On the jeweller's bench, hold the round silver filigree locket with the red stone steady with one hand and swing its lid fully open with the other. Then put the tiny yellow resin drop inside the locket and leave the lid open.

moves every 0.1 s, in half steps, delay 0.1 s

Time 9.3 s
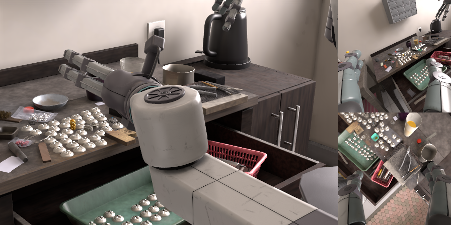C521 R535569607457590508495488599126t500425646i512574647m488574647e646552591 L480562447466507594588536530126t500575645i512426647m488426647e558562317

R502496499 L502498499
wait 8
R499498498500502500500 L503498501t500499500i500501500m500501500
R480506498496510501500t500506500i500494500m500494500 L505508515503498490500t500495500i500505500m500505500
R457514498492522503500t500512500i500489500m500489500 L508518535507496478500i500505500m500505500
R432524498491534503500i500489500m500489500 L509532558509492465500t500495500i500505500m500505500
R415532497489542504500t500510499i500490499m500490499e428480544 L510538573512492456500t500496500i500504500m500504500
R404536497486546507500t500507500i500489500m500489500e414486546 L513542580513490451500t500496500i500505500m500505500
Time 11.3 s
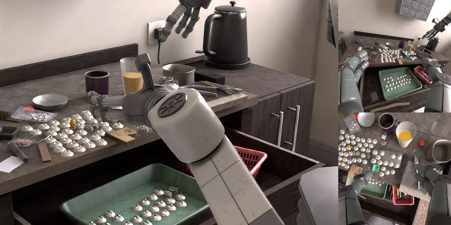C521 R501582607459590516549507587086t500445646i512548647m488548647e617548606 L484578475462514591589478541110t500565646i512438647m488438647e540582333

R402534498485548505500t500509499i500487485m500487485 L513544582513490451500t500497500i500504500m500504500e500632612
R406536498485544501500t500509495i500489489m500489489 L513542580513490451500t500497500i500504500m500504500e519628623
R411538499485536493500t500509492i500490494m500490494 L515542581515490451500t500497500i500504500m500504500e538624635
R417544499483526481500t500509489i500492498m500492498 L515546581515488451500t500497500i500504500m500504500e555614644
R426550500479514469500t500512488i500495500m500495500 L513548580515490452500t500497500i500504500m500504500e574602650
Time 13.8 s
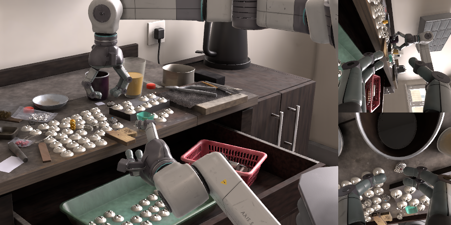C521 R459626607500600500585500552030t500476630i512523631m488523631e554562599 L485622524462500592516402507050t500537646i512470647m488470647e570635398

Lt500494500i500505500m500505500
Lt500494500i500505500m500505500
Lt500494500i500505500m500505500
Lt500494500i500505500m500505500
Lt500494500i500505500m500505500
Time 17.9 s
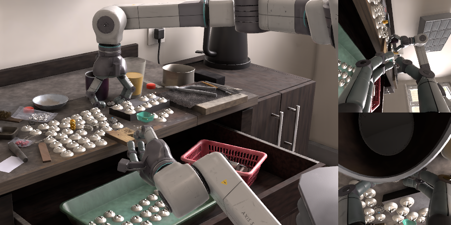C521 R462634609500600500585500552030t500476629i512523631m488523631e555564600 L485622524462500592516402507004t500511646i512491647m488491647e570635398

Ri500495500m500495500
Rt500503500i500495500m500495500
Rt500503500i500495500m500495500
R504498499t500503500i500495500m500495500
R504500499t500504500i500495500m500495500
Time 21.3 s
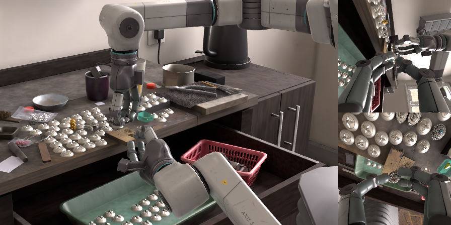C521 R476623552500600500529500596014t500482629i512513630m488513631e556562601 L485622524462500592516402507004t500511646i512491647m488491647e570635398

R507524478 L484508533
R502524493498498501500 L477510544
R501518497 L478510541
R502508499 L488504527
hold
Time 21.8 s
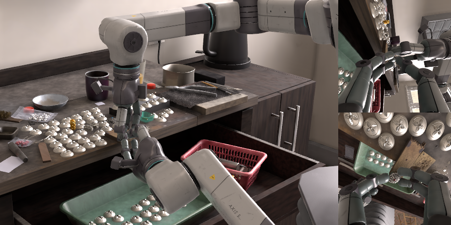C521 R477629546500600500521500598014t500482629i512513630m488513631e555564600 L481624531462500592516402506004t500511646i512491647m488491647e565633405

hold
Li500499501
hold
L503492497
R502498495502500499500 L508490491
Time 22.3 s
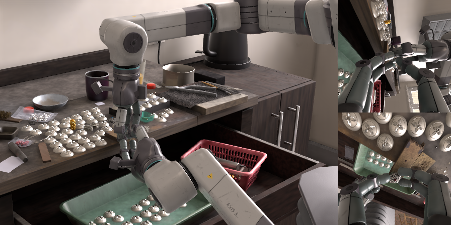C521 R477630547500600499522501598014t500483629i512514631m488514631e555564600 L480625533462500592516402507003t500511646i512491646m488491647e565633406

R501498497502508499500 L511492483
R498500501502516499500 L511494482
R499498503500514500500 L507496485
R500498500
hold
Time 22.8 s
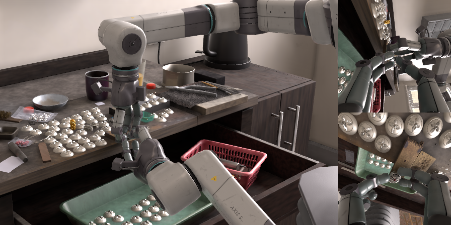C521 R477630547500600499529500596014t500482629i512513630m488514631e555565599 L482624530462500592516402507004t500511646i512490647m488491647e566634403

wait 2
R502498499
R502500499
R502502499501502502500
R500504500
R501496497500500500500
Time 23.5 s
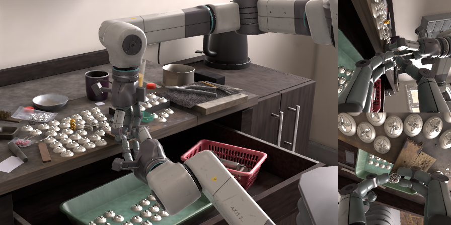C521 R477631547500600500530501595014t500482629i512513630m488514630e555565599 L482624530462500592516402507004t500511646i512490647m488491647e566634403

hold
hold
hold
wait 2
R503496501
R502496506
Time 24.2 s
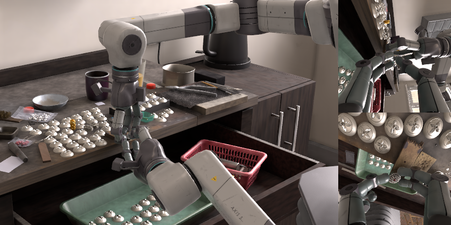C521 R476631547500600499530501595014t500482629i512513630m488513630e555565599 L482624530462500592516402507004t500511646i512490647m488491647e566634403

hold
hold
hold
Rt500501500i500499500m500498500
Rt500501500i500499500m500499500
Rt500499500i500501500m500501500
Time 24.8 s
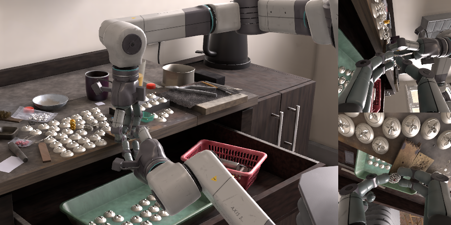C521 R477631548500600499530501595014t500482629i512513630m488514630e555565600 L482624530462500592516402507004t500511646i512490647m488491647e566634403

Rt500498500i500502500m500502500
Rt500497500i500503500m500503500
Rt500497500i500503500m500503500
Rt500495500i500507500m500507500
hold
Rt500499500
hold
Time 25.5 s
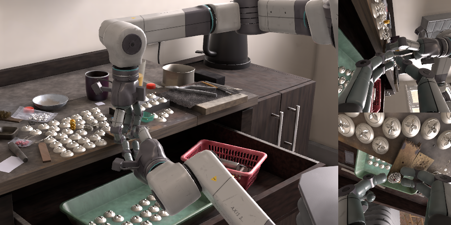C521 R477631548500600499530501595027t500476630i512520631m488520631e555565600 L482624530462500592516402507004t500511646i512490647m488491647e566634403

hold
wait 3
R501496497503514501500
R503496497503536501500
R503496497500554500500
R503496497500560500500
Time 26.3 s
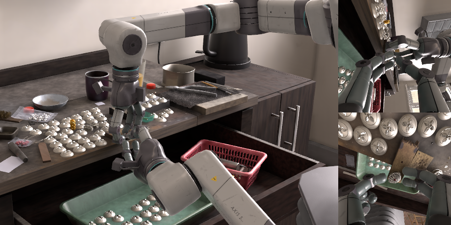C521 R476631548500600500540500592028t500477630i512522631m488522631e555565599 L482624530462500592516402507004t500511646i512490647m488491647e566634403

R501496497500562500500
R501496496500562500500
R501496496500560500500
R501496496501560502500
R501496497501548502500
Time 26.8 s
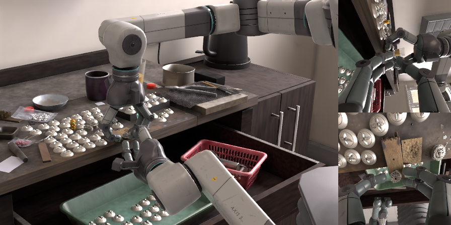C521 R477631547500600500582500558028t500477630i512522631m488522631e555566599 L482624530462500592516402507004t500511646i512490647m488491647e566634403

R504496499500526500500
hold
hold
hold
R500496500500498500500t500502500i500499500m500498500
R501496502500494500500
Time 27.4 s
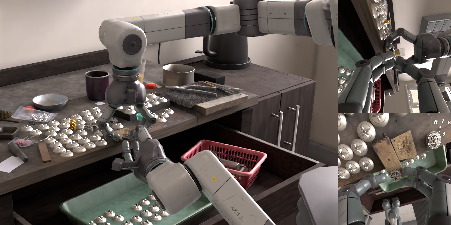C521 R477631547500600500592500539028t500477630i512522631m488522631e555566599 L482624530462500592516402507004t500511646i512490647m488491647e566634403

R501498502500494500500
R502500499
R501502497
R501502497
R502496499
hold
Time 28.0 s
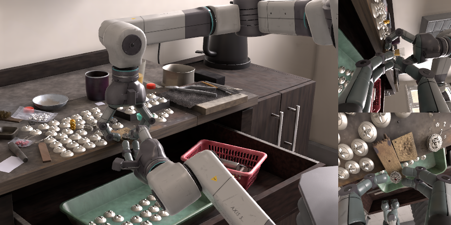C521 R477631548500600500591500541025t500479630i512521630m488520630e555566599 L482624530462500592516402507004t500511646i512490647m488491647e566634403

Rm500501501
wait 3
R501496497t500505500i500495500m500495500
R503496497500498500500
Ri500495500m500495500
Rt500503500i500495500m500495500
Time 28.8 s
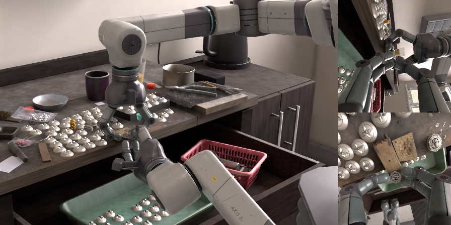C521 R476631548500600500591500542019t500482630i512518631m488517631e555566599 L482624530462500592516402507004t500511646i512490647m488491647e566634403

Rt500498500i500495500m500499500
Ri500498500
Rt500503497i500498498m500496498
Rt500510495i500495497m500492496
Rt500508496i500496498m500494497
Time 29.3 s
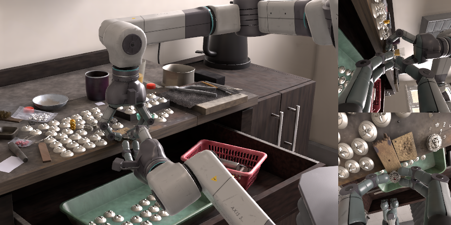C521 R477631548500600500591500542016t500482630i512514631m488515631e555566599 L482624530462500592516402507004t500511646i512490647m488491647e566634403

Rt500507497i500496498m500494497
Ri500495498
Rt500508496i500493497m500492496
Rm500491496
Rt500509496
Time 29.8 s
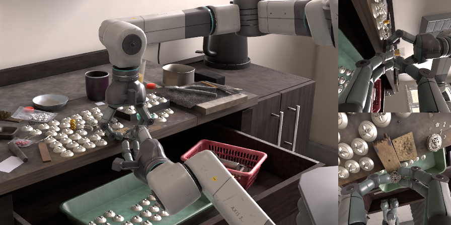C521 R477631548500600500591500542012t500484628i512513630m488514630e555566599 L482624530462500592516402507004t500511646i512490647m488491647e566634403

hold
Ri500492496m500490495 L499498504
L498500511500498500500
L494502521500496500500
Rt500510495 L494504525500496500500
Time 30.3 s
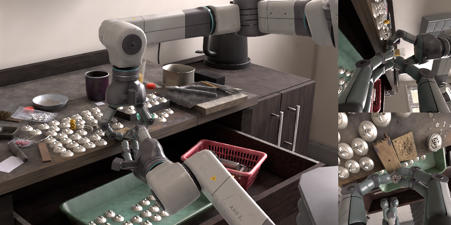C521 R477631548500600500591500542012t500485629i512513630m488514631e555566599 L481625531461500592516402507004t500511646i512490647m488491647e566634404

Ri500491495 L492504526500496500500
Rm500489494 L489504525500496500500
L493502522500496500500
L495500516
Rt500511495 L498500511
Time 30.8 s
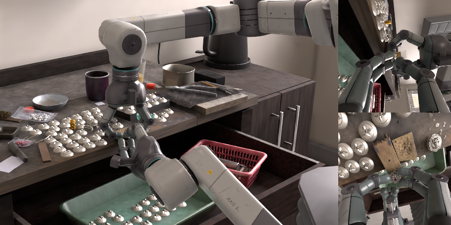C521 R477631548500600500591500542012t500485629i512513630m488514631e555566599 L478626538458500591516402507004t500511646i512490647m488491647e567633413

Ri500490495m500488494 L498498507
hold
L501496502
L501496502
L501496502
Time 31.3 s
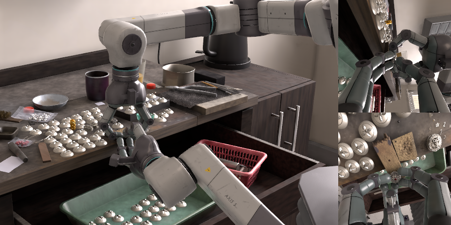C521 R477631548500600500591500542012t500485629i512513631m488514631e555566599 L478627540458500591516402508004t500511646i512490647m488491647e566632415

L501496502i500500499m500499500
L500494500
L500492500
Lm500498501
L500492500
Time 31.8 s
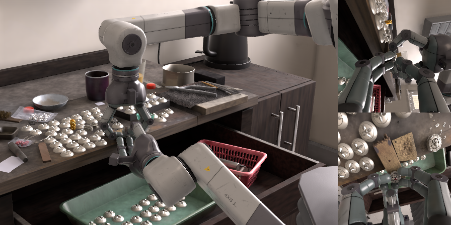C521 R477631548500600500591500542012t500485629i512513631m488514631e555566599 L477627540458500591516402508004t500511646i512490646m488491646e566632415

L500492500
L500490500
L500490500
L501490502
L501490502
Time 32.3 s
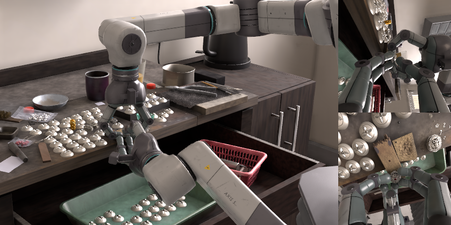C521 R476631548500600500591500542012t500485629i512513631m488514631e555566599 L477626540458501591515402508004t500511646i512490646m488490647e566632416

L501488502
R503498497 Le490496501
L500488500
Lm500503499
L500490500
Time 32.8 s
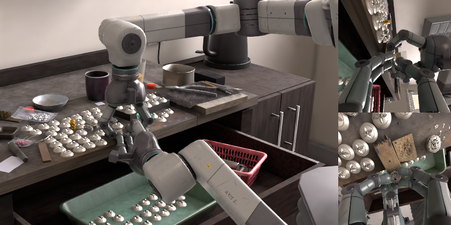C521 R476630548500600500591500542012t500485629i512513631m488514631e555566599 L477625541458501591515402508005t500511646i512490646m488488647e566632416

Lm500504499
Lm500505499
Lm500506498
L501490502
Ri500490493m500488493 Lm500507498
L501488502503498501500
Lm500507498
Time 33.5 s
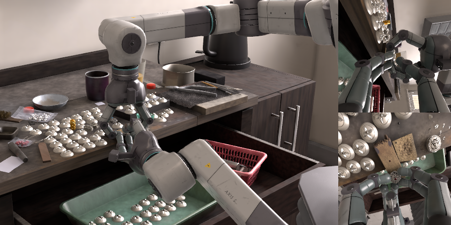C521 R476630548500600500591500542012t500485629i512513631m488514631e555566599 L477625541458501591515402508005t500511646i512490646m488488647e566631416

Lm500508498
Lm500508497
L500490500m500509497
hold
Lm500508497
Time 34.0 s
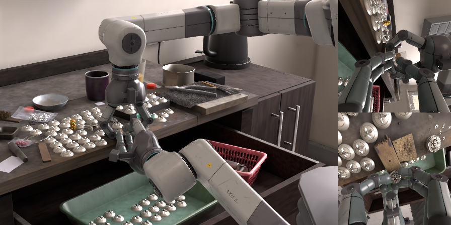C521 R476630548500600500591500542012t500485629i512513631m488514631e555566599 L477625541458501591515402508005t500511646i512490646m488489647e567632416

L502496499m500499500
L502494499m500496502
Lm500495502
Lm500496501
Lm500496501
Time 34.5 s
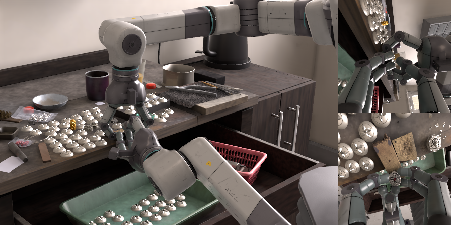C521 R477631548500600500591500542011t500485629i512512630m488513631e555566599 L477623541457500590516402507002t500511646i512490646m488494646e567631417

hold
Lm500496502
Rt500508497i500492496m500490494 L501498497t500495499i500504500m500502501
Rt500505498i500494497m500492495 L501502497t500494499m500503501
Rt500504499i500496498m500493496 L501504497t500495500
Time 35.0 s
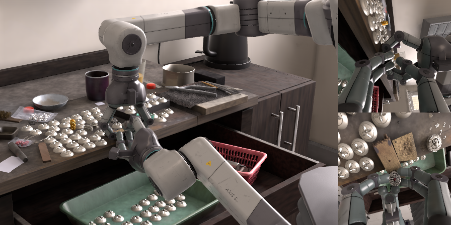C521 R477631548500600500591500542011t500484629i512512630m488513631e555566599 L477624541457500590516401507002t500510646i512491646m488493646e567631417

Rt500503499i500497498m500494496 L502502499t500499500i500501500m500500501
Rt500502499i500498498m500495497 L503496501496502506500t500497499i500502499m500501499
Ri500498499m500496497 L503492503489502517500i500502499m500502499
Rt500502499 L505488502481500532500
Ri500499499 L506488504477500544500i500502500e481496494
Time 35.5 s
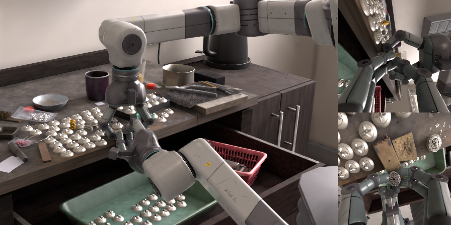C521 R477631548500600500591500542013t500483630i512512630m488513631e555566599 L477624541458501591520403510000t500506645i512494646m488496646e566631416

Rt500502499m500497498 L506488504475500551500
L505490502474502555500
L508490504475502557500
Ri500499500 L508492504473502558500
Rm500497499 L508494506474500555500
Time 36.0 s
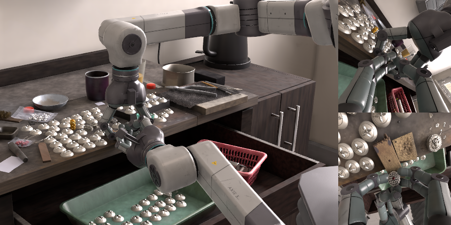C521 R477631548500600500591500542013t500483630i512513630m488513630e555566599 L478622543458502591560426529000t500506645i512495646m488496646e561631414

L506492504474500555500
L508494504476502555500
L505494502476502553500
L506494504476502553500
L506494504478502548500
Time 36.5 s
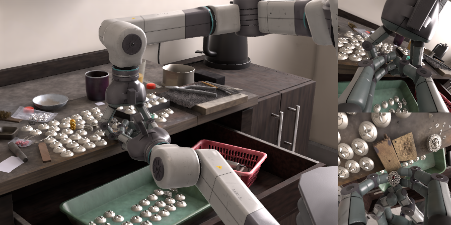C521 R477631548500600500591500542013t500483630i512513630m488513630e555566599 L480622544458502591586471541000t500506645i512495646m488496646e559630413

L503496503482500540500
L501494504491500522500
L500490506
L498490507
L499492509
